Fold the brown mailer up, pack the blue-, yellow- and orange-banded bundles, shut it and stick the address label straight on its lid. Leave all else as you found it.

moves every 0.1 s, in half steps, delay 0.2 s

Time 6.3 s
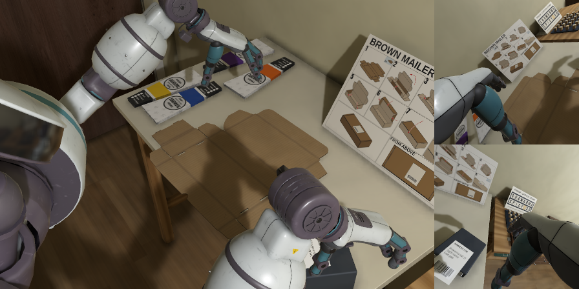C543 R551694372501600499598500518119t521486652i530630654m506630655e464722318 L498683513500600501401500483119t521513652i530370654m506370654e385687468

hold
R501500497 L502500499
L503500496
R502500495 L504500494 B500502501
R503500492 L505500493 B500503502
R503500488500502500500 L507500492500502500500 B500504503
R503500488 L511500490 B500504503
R503500483500502500500 L513500485 B500504504
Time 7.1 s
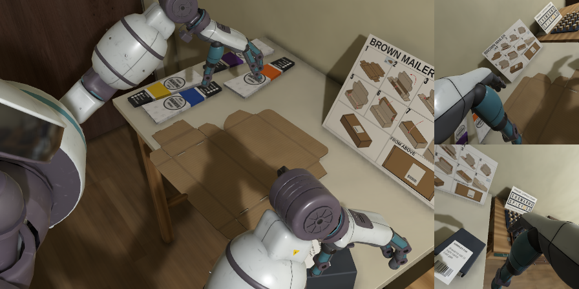C543 R551694372500600500598500518119t521486652i530630654m506630655e464722318 L498683513500600501402500483119t521513652i530370654m506370654e385687469

R506500480 L514500482500502500500 B500505504
R507500477500502500500 L516500481 B500506505
R506500475 L517500481500502500500 B500507506
R508502474500502500500 L518502478500502500500 B500508506
R508502470500504500500 L521500474500504500500 B499509507
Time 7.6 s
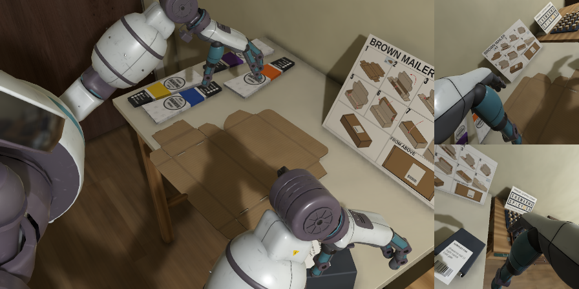C543 R551694372501600500598500518119t521486652i530630654m506630655e464723320 L498683513500600501401500483119t521513652i530370654m506370654e384687471

R509500467 L525498473 B499510507
R508500465500504500500 L524498471499504498500 B500510508
R509500463 L525500468 B500510508
R512500461498504501500 L528502466500504500500 B500511509
R512500456 L532500465500504500500 B500512509
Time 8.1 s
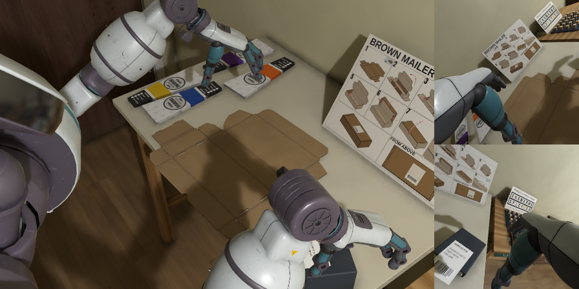C543 R551694372501600500598499518119t521486652i530630654m506630655e464724322 L498683513500600501401500483119t521513652i530370654m506370654e381687476

R512498456500504500500 L531498463500504500500 B500513510
R512502455500504500500 L532500460498504501500 B499513510
R512500452500506500500 L534500459498504501500 B499514511
R512500450 L535500457499506498500 B500514511
R513500447500504500500 L537498456 B500515512
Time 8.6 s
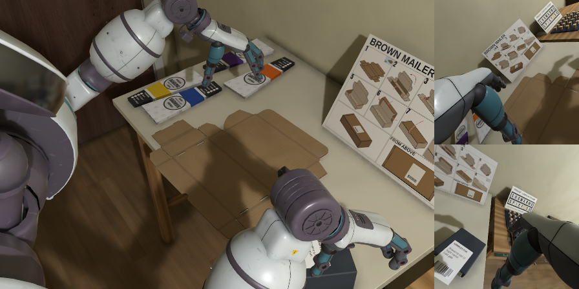C543 R551694372500600500598500518119t521486652i530630654m506630655e464726326 L498683513499600501402500483119t521513652i530370654m506370654e378685483

R514502447498504501500e512506470 L538502455500504500500 B500515512
R515500444498506501500 L538500455500504500500 B499516512
R515498444500506500500 L539500452499506498500 B499516513
R514500442500506500500 L540500450499506498500 B499517513
R514500440499506498500 L542500449500506500500 B500517513
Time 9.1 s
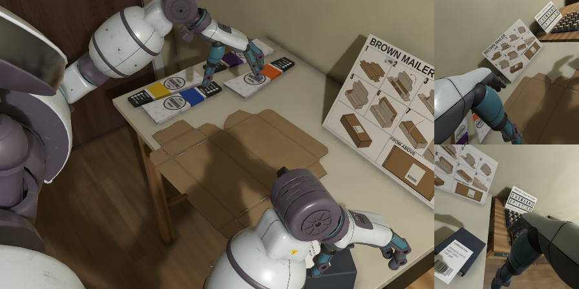C543 R551694372500600499598500518119t521486652i530630654m506630655e464727329 L498683513499600501402500482119t521513652i530370654m506370654e375684492

R515500439 L544498448500506500500 B500517513
R517500439500506500500 L544500448499506498500 B500518514
R518500436500506500500 L543500446499506498500 B499518514
R516500437500506500500 L543500446497506499500 B499518514
R514500438498506501500 L545498445498506501500 B499518515
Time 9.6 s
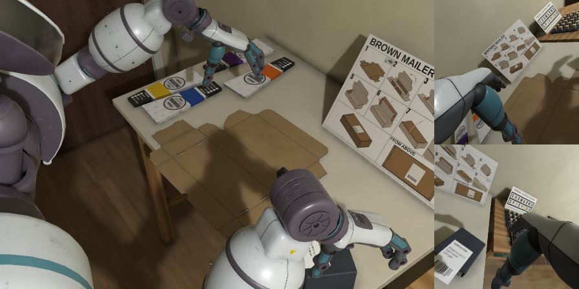C543 R551694372501600500598499518119t521486652i530630654m506630655e463729333 L498683513500600502401500483119t521513652i530370654m506370654e372682502

R515500435498506501500 L546498443500506500500 B500519515
R519502433500506500500 L547500444500506500500 B500519515
R517502434500506500500 L547502444499506498500 B500519514
R517500434500506500500 L547500444499506498500 B499519515
R516500432498506501500 L544498443499506498500 B499519515
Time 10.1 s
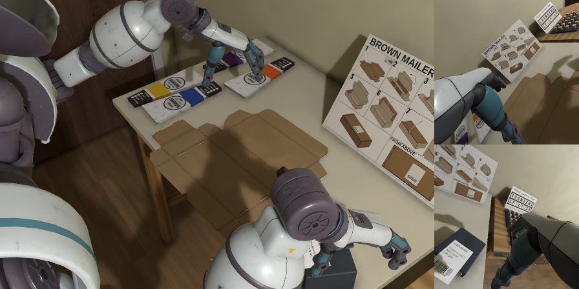C543 R551694372501600500598499518119t521486652i530630654m506630655e463730338 L498683513499600501402499483119t521513652i530370654m506370654e372682511

R516500432500506500500 L544498443500506500500 B499519515
R517500434500506500500 L546500443500506500500 B499518514
R517500434500506500500 L548500444500506500500 B500518514
R517500434498506501500 L546498443500506500500 B500519515
R517500434497506499500 L545498445499506498500 B500519515
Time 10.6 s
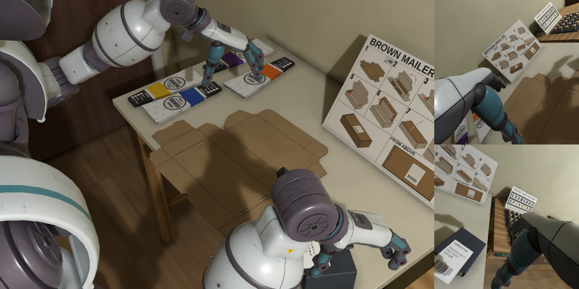C543 R551694372500600500598500518119t521486652i530630654m506630655e462730343 L498684513499600501402500482119t521513652i530370654m506370654e374685519

R516500437499506498500 L543500446499506498500 B499519514
R514500438500506500500 L543500446500506500500 B499518514
R516500437500506500500 L545498445500506500500 B499518514
R517500439500506500500 L546498447500506500500 B499517514
R515500439500506500500 L542500449500506500500 B500517514
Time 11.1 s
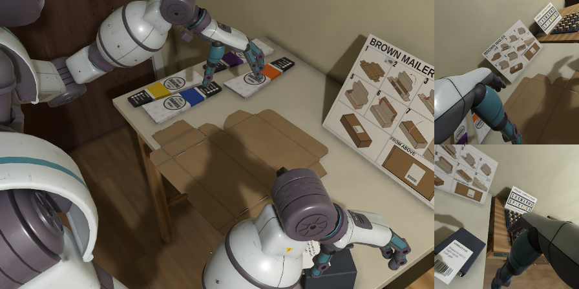C543 R551694372501600500598500518119t521486652i530630654m506630655e462731348 L498684513500600501402500482119t521513652i530370654m506370654e377689524

R515500439500506500500 L540498450500506500500 B500517513
R514500442 L540500450499506498500 B500517513
R515500444500504500500 L539500452499506498500 B499516513
R513500445498506501500 L537500453500506500500 B499516513
R513500445498506501500 L537498453 B499515512
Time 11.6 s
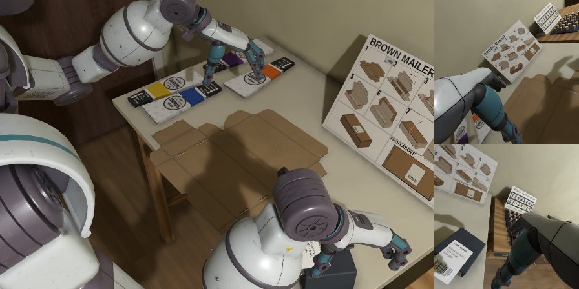C543 R551694372500600500598500518119t521486652i530630654m506630655e461731352 L498683513500600501402500483119t521513652i530370654m506370654e380691529

R513500447500506500500 L537498456500504500500 B500515511
R513500449 L536500459500504500500 B500514511
R512500452499504498500 L534500459500504500500 B500514511
R512500455499504498500 L532500460500504500500 B500513510
R512500455500504500500 L530500461499506498500 B500513510
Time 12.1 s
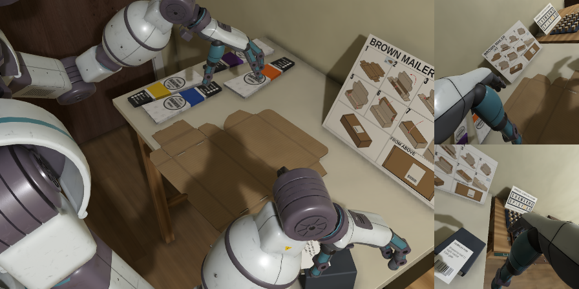C543 R551694372500600500598500518119t521486652i530630654m506630655e460730356 L498683513499600501402500483119t521513652i530370654m506370654e382693532

R512500456500504500500 L529500464 B499512509
R512500461498504501500 L528500466500504500500 B499512509
R509500463500504500500 L525498468 B500511508
R508500465500504500500 L524498471500504500500 B500510508
R509502467 L523500474 B500509508
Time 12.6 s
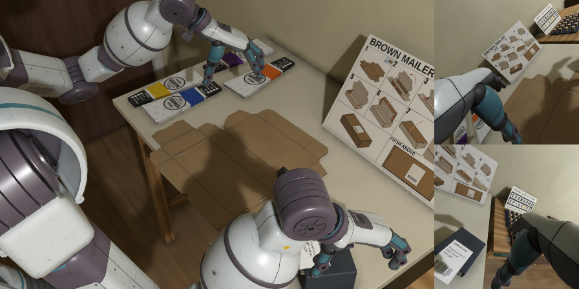C543 R551694372500600499598500518119t521486652i530630654m506630655e459730358 L498684513500600501402500483119t521513652i530370654m506370654e383694534

R509500472500502500500 L521500474502502499500 B500508507
R507500472500502500500 L519498475502502499500 B500508506
R506500475 L518500478 B500507505
R507500477500502500500 L516502481500502500500 B500507505
R507500481 L513500485 B500506505
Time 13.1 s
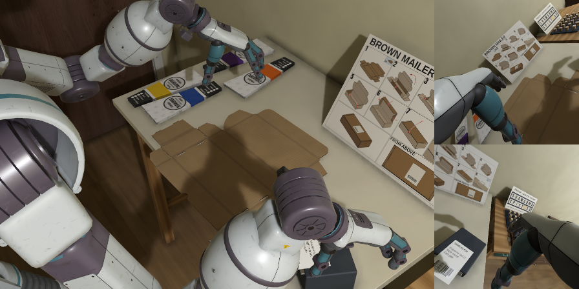C543 R551694372500600500598500518119t521486652i530630654m506630655e458729361 L498683513500600501402500482119t521513652i530370654m506370654e383694535

R506500484500502500500 L511500486500502500500 B500505504
R503500488 L510500489 B500504503
R503500488 L508500489500502500500 B500503502
R502500490500502500500 L505500493 B499502502
R501500493 L505500496
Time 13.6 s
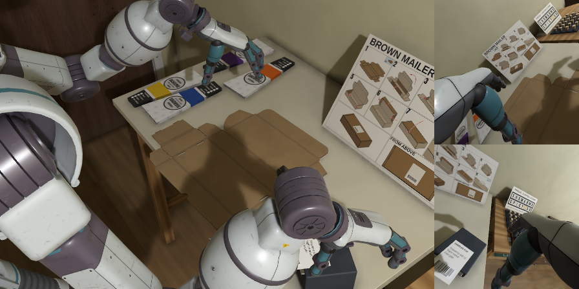C543 R551694372500600500598500518119t521486652i530630654m506630655e458729362 L498683513500600501402500482119t521513652i530370654m506370654e384694536

B500501501
hold
hold
hold
hold
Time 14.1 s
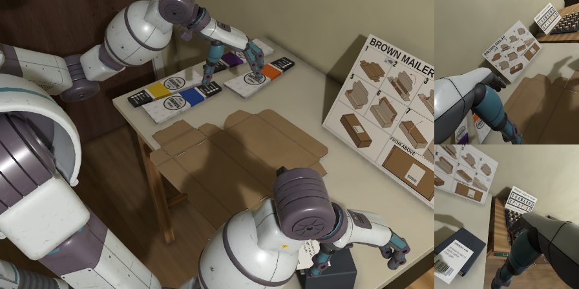C543 R551694372500600500598500518119t521486652i530630654m506630655e458729362 L498683513500600501402500483119t521513652i530370654m506370654e384694536

hold
R500502500 L500504500
R500504500e485492501 L500506500e489492496
Re471482500 Le482482491
Re463472502 Le476470487
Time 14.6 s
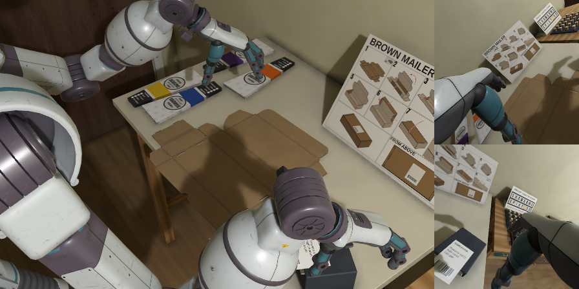C543 R551694372500600500598500518119t521486652i530630654m506630655e458729362 L498684513500600501402500483119t521513652i530370654m506370654e383694536

R497506499e457468503 Le471468485
R497506499e455466504 Le468464484
R499502498e457464503 L500502500e470462483
R500500500e464468504 Le474466483
R500500500e472474502 L500500500e481472487
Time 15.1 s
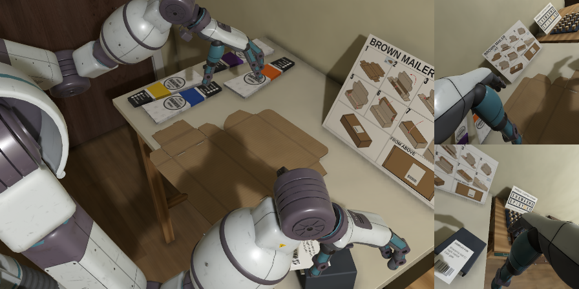C543 R551695372500600500598500518119t521486652i530630654m506630655e449723363 L498684513499600501402500483119t521513652i530370654m506370654e378687533

R500498500e483484502 L500500500e488482493
Re492492502 Le494490496
hold
hold
hold
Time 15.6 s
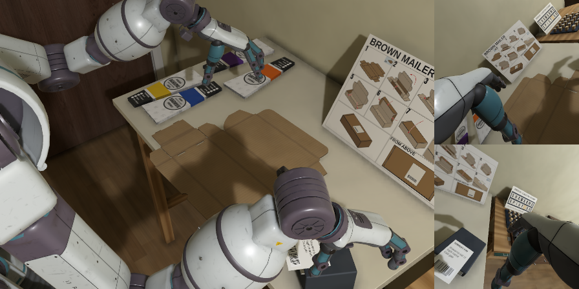C543 R551694372500600500598500518119t521486652i530630654m506630655e443717364 L498684513499600501402500483119t521513652i530370654m506370654e374681531

R481508538500484500500t500503501i500497501m500497500e486504451 L467512463502488495500t500497501i500503501m500503500
R460518574500468500500t500506501i500493501m500493500e473506402 L433526426504474489500t500494501i500507501m500507500
R446526590500458500500t500510501i500490501m500490500e472502381 L413540402505468487500t500491501i500510501m500510500
R446522590504456498500t500511501i500490500m500489500e479498424 L415532406506468484500t500489500i500510500m500511500
R449524593504454500500t500511500i500491500m500489500 L422538411507470483500t500489500i500509500m500511500
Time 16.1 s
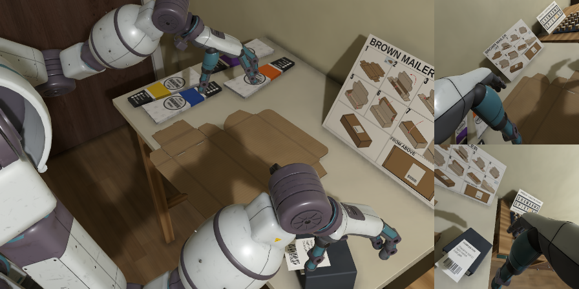C543 R547697380500600499596500528117t521489653i530626655m506627654e441717355 L492687507502600502403503475117t522511653i530374655m506373654e368686528

R449526598503454501500t500510500i500490500m500489500 L428544419508472485500t500489500i500510500m500511500
R451524597503452501500t500510500i500490500m500489500 L437544428508474485500t500489500i500511500m500511500
R450524595503452501500t500510500i500490500m500489500 L445542436509476482500t500489500i500511500m500511500
R449526593503450501500t500511500i500490500m500489500e496502511 L456542446511478481500t500489500i500510500m500511500
R449526593503450501500t500510500i500489500m500489500e500502513 L469544457513482481500t500489500i500510500m500511500
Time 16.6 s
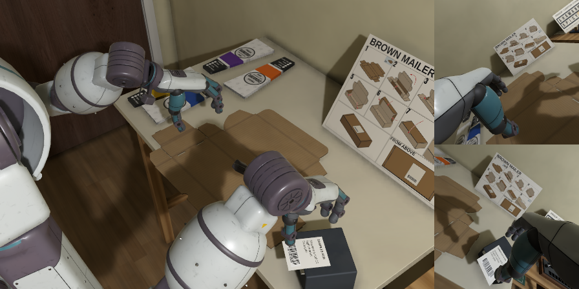C543 R534703403501600499578500563084t522506653i530609655m506610654e436718344 L474696486516598511414519452083t522494653i530391655m506390654e351701513

R450524595503450501500t500509500i500490500m500495500e505500515 L471546463513488481500t500490500i500511500m500511500
R450526595503450501500t500502500i500496500m500495500e512498516 L464548462513492481500t500491500i500511500m500511500
R450524595503448501500t500502500i500497500m500497500e518498520 L451548453515494480500t500491500i500511500m500511500e416508467
R448524596504448503500t500503500m500497500e522498523 L442548448516496479500t500491500m500511500e408502471
R450522595503448501500t500502500i500497500m500499500e525496530 L444550453517500476500t500491500i500506500m500505500
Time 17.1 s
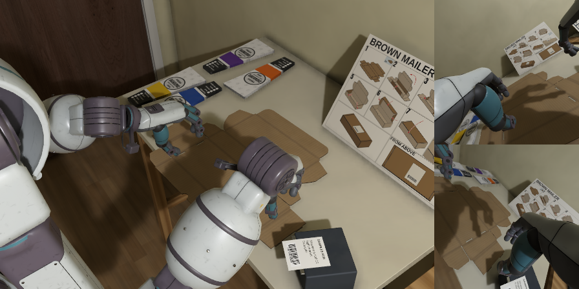C543 R521709427501600500545500589056t521519654i530595655m506597655e437718347 L465707475530592523426538444050t522478653i530408655m506408655e335708500

R450526595503450501500t500507499i500495499m500498499 L455552462517500476500t500501500i500502500m500501500
R450526595503450501500t500500499i500500499m500499500 L466554472521500474500t500495499i500507499m500503499
R451524597503452501500t500501500i500502500e529494546 L473554475522500472500t500499500i500503500m500502500
R453524596503452501500t500498500e534492548 L476558478523500469500t500496500
R449524598503452501500e555482531 L477560480525500468500t500495499i500503499m500502500e474498488
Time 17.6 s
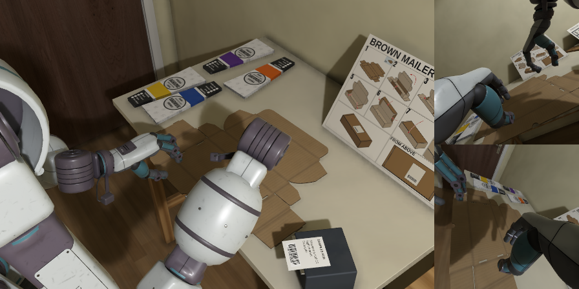C543 R508716451500600501502499600048t522524653i530591654m506593654e444717354 L453719464548580537437561451033t522470653i530417655m506417654e315708493

R450524595503454501500e558478532 L481560484528500466500t500499500i500499500m500500501e490502489
R451524592503456501500e542482551 L487560486529500464500t500499500m500499500e506506488
R450524595503458501500e529484566 L490562489528500462500m500499500e519512484
R450522590503460501500e547476553 L492558493526500466500e530516484
R470512559503474501500e542478527 L496538497518500478500
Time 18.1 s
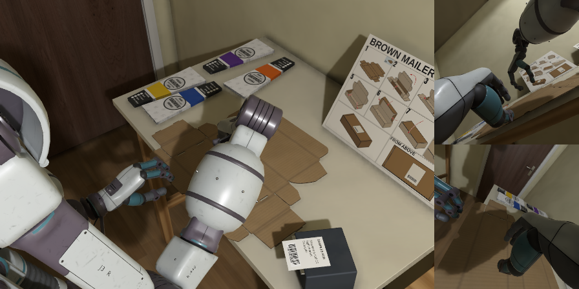C543 R497722472500600501466499594051t521522653i530594655m506593654e455713365 L449730461565556551455583466025t522465653i530420654m506419655e309708490

R491506522e520490506
R500500500
hold
hold
hold
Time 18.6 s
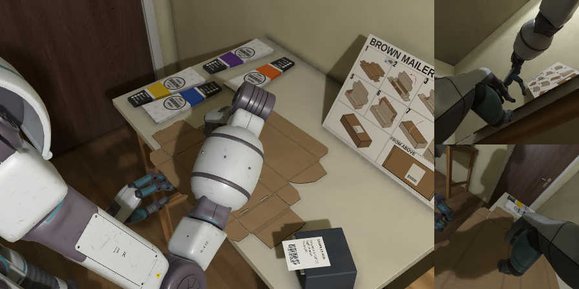C543 R489726487499600502445498584051t521522653i530594655m506593654e462709372 L448739459575533558473594480027t522465653i530418655m506418655e313710488

hold
R503500501 L501500502
L501500502
hold
hold
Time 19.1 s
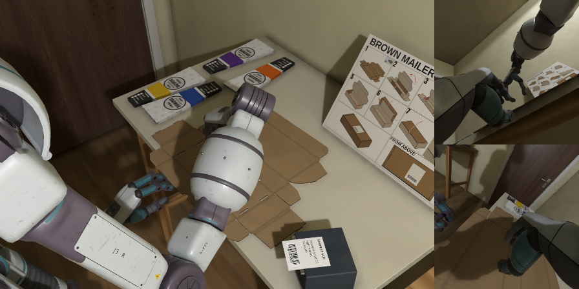C543 R489726487499600502446498584051t521522653i530594655m506593654e462709372 L448739459574534558473594480027t522465653i530418655m506418655e313710488

R497520504 L515504513501500497500
R495536504 L528508526503500496500
R494544505 L535510532503500496500
R497536504500502500500 L534508528503500496500
R496532502 L528504522
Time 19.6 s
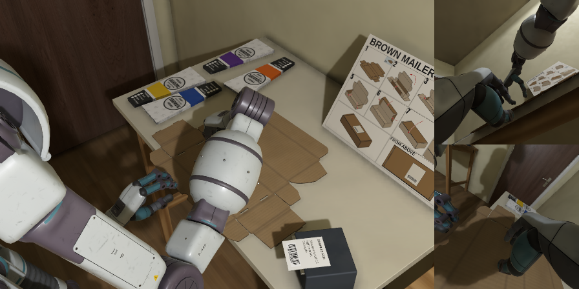C543 R488730487499600502446498584051t521522653i530594655m506593654e461710371 L451740463575532558474595481027t522465653i530418655m506418655e315711488

R497526499 L524502517
R500520500 L521500516
R500518500 L519500516
R500516500 L514500511
R500520500 L510500506
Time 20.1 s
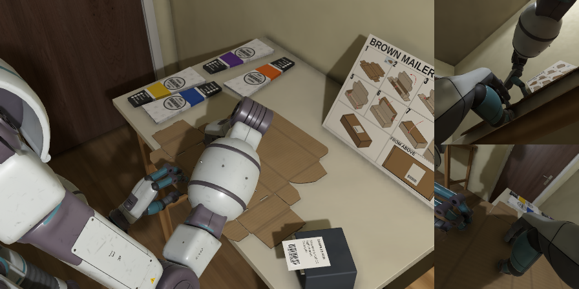C543 R488737488499600502446498584051t522522653i530594655m506593654e459711370 L458741468575530558476595482027t522465653i530418655m506418655e320711490

Rt499500501
L504500505
hold
Lt500501501
hold
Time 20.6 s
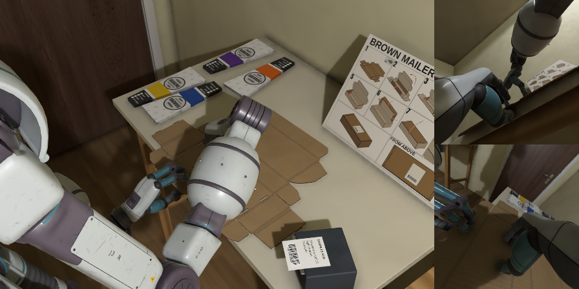C543 R488737488500600501447499585051t522522653i530594655m506593654e459710371 L459741469575531558476595481026t521465653i530418655m506418655e321711490

L504494505
R502522499 L504486505500500500500
R502524499i500499500 L505478506498500501500
L504476505497500504500
R502526499 L507476505496500506500t500497499
L507476505494500510500t500495499
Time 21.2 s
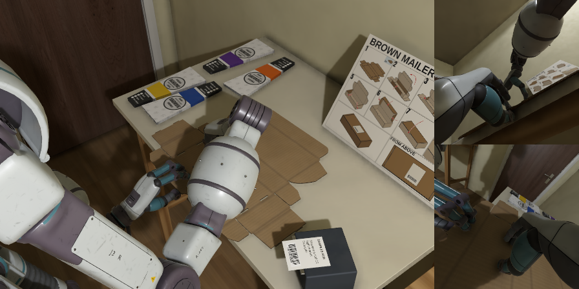C543 R488737488500600500447500585051t522522653i530594655m506593654e459710371 L459739469575532558475595481030t521469654i530418655m506418655e320711491

L511472508490500511500t500492498e493492514
L515470513487500515500t500489498
L521468516488502517500t500487497
L525470519486502518500t501484497
Rt498500501i501499500 L528472522485500516500t502481497
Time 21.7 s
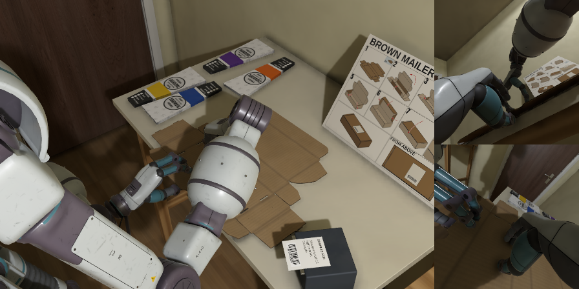C543 R488736488500600500447500584051t522522653i530594655m506593654e459710371 L461733470572542556466591474037t521476655i530418655m506418655e318709493

L531476523485500516500t502479496
Rt500500501 L534478524486500518500t503478496
L534480526486500518500t504478496
L534484526486500518500t505478496
Rt502499500 L537490527488502517500t505479496e531498518
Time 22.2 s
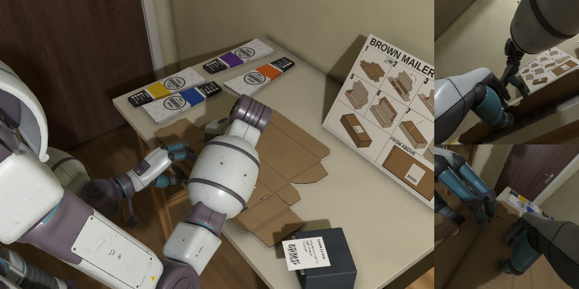C543 R488736488500600500447500585050t519523653i530593655m506593654e459710371 L465729474563560549453580464033t519472654i530418655m506418655e319708495

L540494528488502517500t505479495e536498520
L541500529485500516500e538498519
Rt505498501 L534502524485500516500t504486496
L520506515487500515500t503491498
R498526496t506498501i500501500 L502506504489500514500t502497499
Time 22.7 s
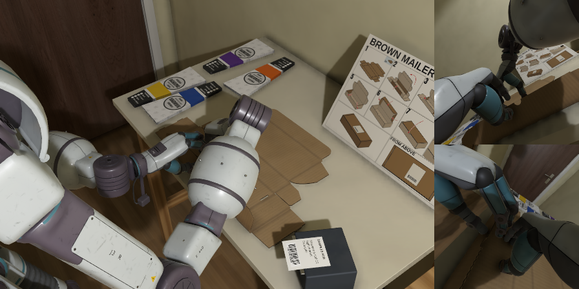C543 R488737488500600501446500584050t518523653i530593655m506593654e459710371 L472727479553574541441567455019t522458652i530418655m506418655e326708499

Rt506498501 L487506491491500513500t501501500
Rt507498501i499501500 L479508484491500513500t500505501
L481510483493500512500t499508503
Rt508498501 L486512489492500511500t499509503
L491520495494500510500t499509503
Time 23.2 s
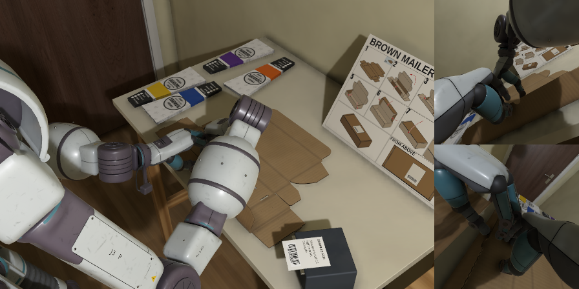C543 R488737488500600501446500584050t519523653i530593654m506593654e459710371 L471728478544584533434555449014t524453650i530418655m506418655e328708500

Rt509497501 L495524498494500510500t499508502e504498503
Rt509497501 L500524500494500510500t499506501
Rt510497501 L504518503494500510500t499504500
Ri500501500 L506518504493500508500
Rt510497501 L505512502495500507500t499499500
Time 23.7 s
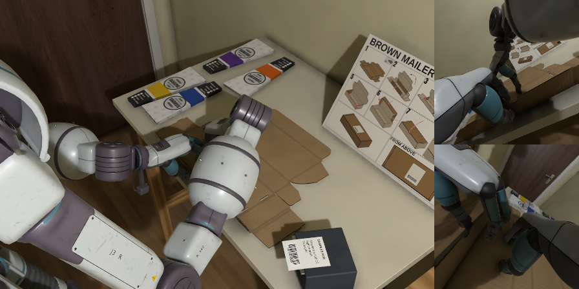C543 R488737488500600501446500584050t519523653i530593654m506593654e460710371 L468732476537589528429546446027t522466654i530418655m506418655e327708499

hold
Rt510497501 Lt500498500
Rt511497501 L501500502
Ri500501501
L502502504498500501500t500497499i500502500m500502500
L503508505490500511500t500498499i500506500m500505500
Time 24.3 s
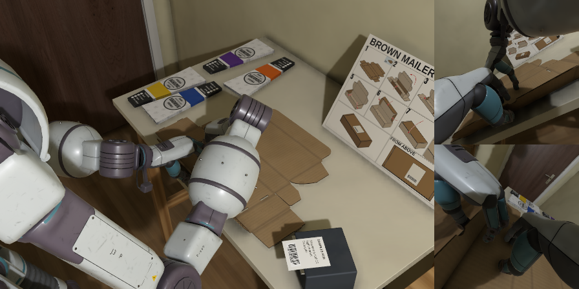C543 R488737488500600501446500584051t520523653i530594654m506593654e460710371 L469735476532591525427541445028t521467654i530418655m506418655e329708499

R497526495502502504500t511497501 L503512507482500522500m500505500
Ri499502500 L503512507480500527500i500506500m500505500
L503512507483500524500t500501500i500506500m500505500e533496513
L502510504488500517500i500506500m500505500e525496510
Rt508497501 L502508504492500511500i500506500m500505500
